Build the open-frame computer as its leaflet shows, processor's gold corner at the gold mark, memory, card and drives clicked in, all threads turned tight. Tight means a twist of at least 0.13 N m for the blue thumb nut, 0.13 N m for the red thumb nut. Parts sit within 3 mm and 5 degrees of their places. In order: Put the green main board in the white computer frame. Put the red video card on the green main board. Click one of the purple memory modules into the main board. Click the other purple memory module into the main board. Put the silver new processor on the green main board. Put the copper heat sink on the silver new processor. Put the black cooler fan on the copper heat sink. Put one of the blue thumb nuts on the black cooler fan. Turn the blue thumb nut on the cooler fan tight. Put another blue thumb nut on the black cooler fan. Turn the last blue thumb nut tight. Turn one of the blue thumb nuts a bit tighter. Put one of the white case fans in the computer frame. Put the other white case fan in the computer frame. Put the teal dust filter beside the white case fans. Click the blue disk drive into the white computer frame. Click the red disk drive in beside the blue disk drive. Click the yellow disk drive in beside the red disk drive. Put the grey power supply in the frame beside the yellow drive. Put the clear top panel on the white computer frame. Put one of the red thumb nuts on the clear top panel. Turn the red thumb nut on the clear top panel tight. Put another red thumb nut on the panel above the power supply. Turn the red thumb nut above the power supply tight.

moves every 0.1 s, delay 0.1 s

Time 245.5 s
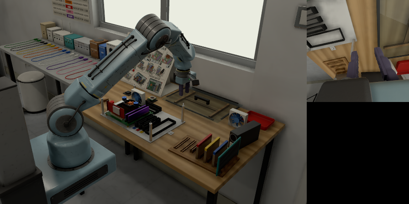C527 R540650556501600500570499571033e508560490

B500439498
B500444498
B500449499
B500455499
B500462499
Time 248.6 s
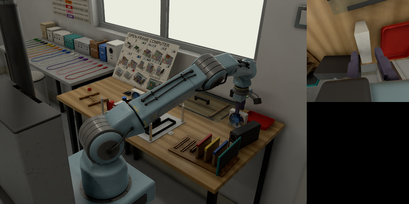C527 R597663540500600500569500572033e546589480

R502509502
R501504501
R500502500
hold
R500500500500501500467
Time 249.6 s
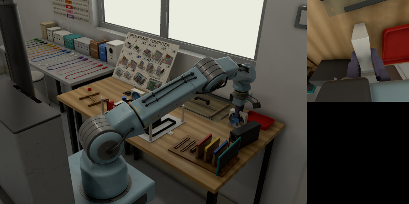C527 R597666541500600500570500572024e547591481

hold
hold
R500491500
R498482501
R488477505
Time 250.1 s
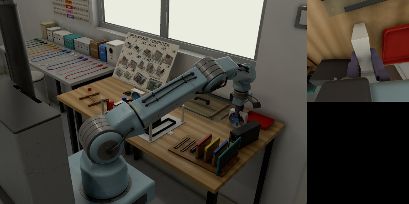C527 R597664541500600500570500572024e546589481

R475478509
R459484515e488473498
R447493518
R442499520
R442499521
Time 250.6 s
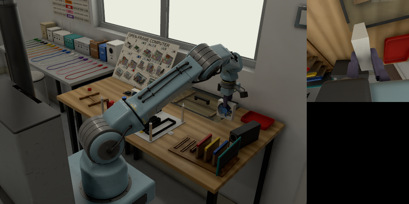C527 R577657548501600500570500572024e538575482

R442499521
R442500520
R442500520
R442500520
R441500521
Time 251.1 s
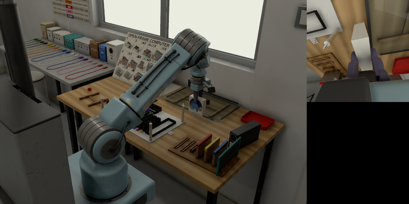C527 R546656559500600500570500572024e526567490

R443500521500499501500e478496518
R443499521e478498518
R442499520e476499520
R442499520e473499521
R446501520e473502521
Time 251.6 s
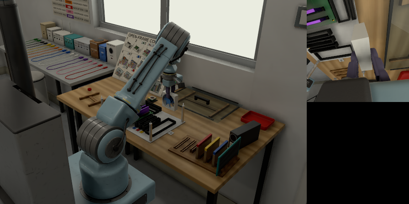C527 R514656570499600500569500572024e513566500

R457504516e479504517
R470506510e486505513
R486506505e494504508
R495505502e498503504
R499503501e500503502
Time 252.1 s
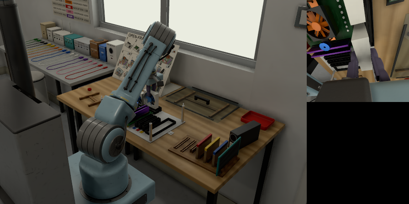C527 R497659577499600500569500572024e506568506

R500501500
hold
hold
R500500500
R500502500
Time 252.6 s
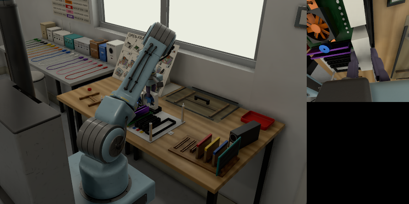C527 R497659577499600500569500572024e506568506

R501505500500501499500
R501506500
R500505500
R500505500
R500505500
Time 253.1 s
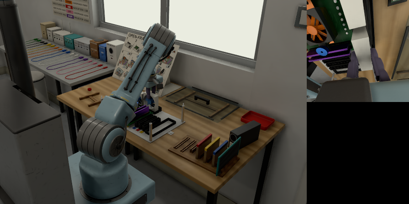C527 R497662577500600500570500572024e506569507

R501506500
R501506500
R500506500
R500505500
R500503499
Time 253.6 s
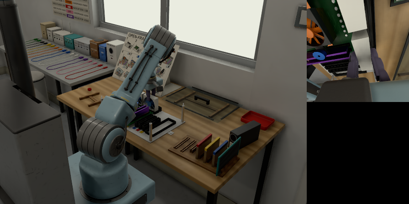C527 R497665577500600500570500572024e506571508

hold
R501501500499500500500
hold
hold
R500500500
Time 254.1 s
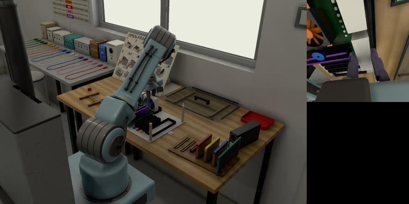C527 R497665577500600500570500572024e506571508

R500500500500500500500
hold
hold
R500500500500500500510
R500500500500500500506
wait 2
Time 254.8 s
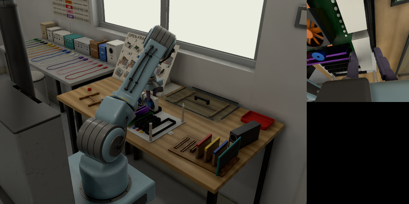C527 R497665577500600500570500572030e506571508

hold
R499500499
R499498498
R499489499
R500479499
R502471497500501500500
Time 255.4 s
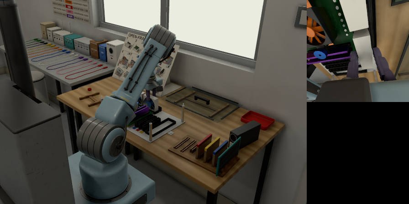C527 R496662576500600500570500572030e506568506

R507469491500502500500
R518478475500507500500
R529489460500512500484
R535496452500516500500
R536499450500518500500
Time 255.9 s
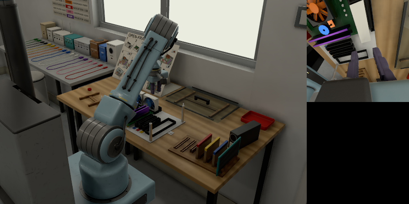C527 R506651563500600500579500562023e510555492

R536501450500520500500
R536501450500522500500e512483465
R536500451499524500500e510485466
R536500451499525500500
R536501450500526500500
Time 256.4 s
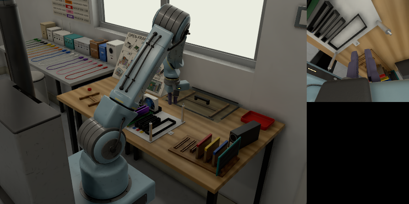C527 R526651536500600500597500525014e515546473

R536501450500525500500
R536501451500525500500
R535500451500525500500
R535500451499524500500
R537500450499524499500
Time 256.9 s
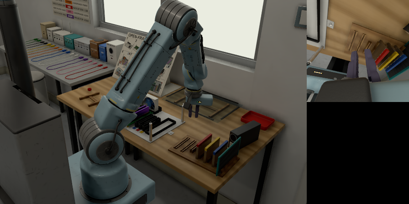C527 R545651509500600501597500477014e518541458

R536501451500522499500
R535501451500520500500
R535501452500518500500e511502473
R533500456500515500500
R525500465500511500500
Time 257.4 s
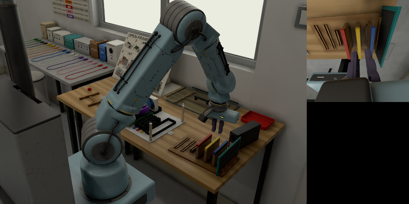C527 R565652482501600501581500442014e523541444

R517502476500507500500
R510503487
R504503495
R501502499
hold
